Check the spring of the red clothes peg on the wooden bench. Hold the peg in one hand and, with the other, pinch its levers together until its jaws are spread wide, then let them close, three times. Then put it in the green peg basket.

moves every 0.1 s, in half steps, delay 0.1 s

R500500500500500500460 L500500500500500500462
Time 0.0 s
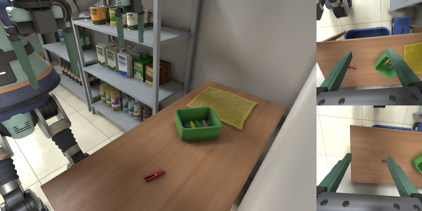C534 R445548343500600500567500574080e385500306 L477548419499600500566500575080e450500483

R500502500500500500460 L502508501498498499500
R501504498498498499460 L504522500496494500500
R503508499497494498463 L511546498490486501500
R504510500498492496500 L517572492486478500500e494538520
R507516500496488495500 L524588482484472499500
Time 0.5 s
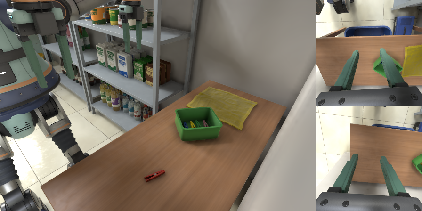C534 R445549343501600498565501576046e385500305 L479555418499600495560505580043e451506485

R508520495494486491500 L528592471483470501500
R509522497494484491500 L533588457483470501500
R510522499494484491500 L537582446484468502500
R510524499495484490500 L538576434486470503500
R510524499495482490500 L538570427488470504500
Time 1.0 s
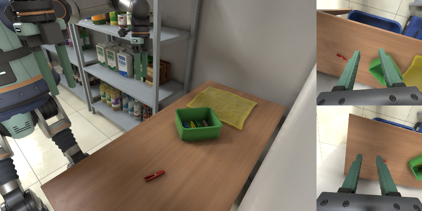C534 R448555343509599494554500584032e384502304 L487579407502598480535518592042e455517485

R510522499494482491500 L537560424492470505500e538638434
R510522499494482491500 L536556418496470507500
R509522497497484491500 L534550415498472506500
R509524497498484489500 L532548414501472506500
R510524499496482488500 L529546411506470506500
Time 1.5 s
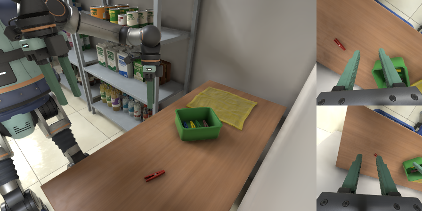C534 R450561342520598491539500592032e384504301 L497595385502597476507524597042e465551465

R511522502495482490500 L527544413508470505500
R512522500497484491500 L526544412511472505500
R510522499498484489500 L521544411513472506500
R508522498498482489500 L517544411516470505500
R509522501498484489500 L514548412517468504500
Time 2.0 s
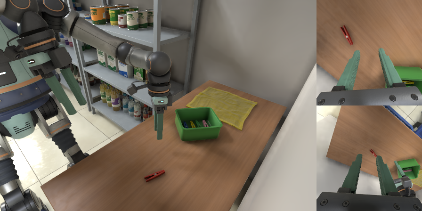C534 R453568342531595492523500597032e382508298 L504608360500599487479513597042e470561434

R509518501498486492500 L506550421516470501500
R506516502500488493500 L498554425513472501500
R504512500499492494500 L492548442511478502500
R503508499499494497500 L491534463504484500500
R502502501499496497500 L495520485
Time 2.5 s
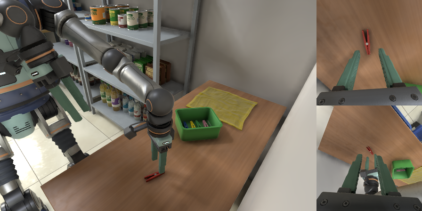C534 R455572342538592495512500599032e381511295 L503620340499600501456499590042e464558401

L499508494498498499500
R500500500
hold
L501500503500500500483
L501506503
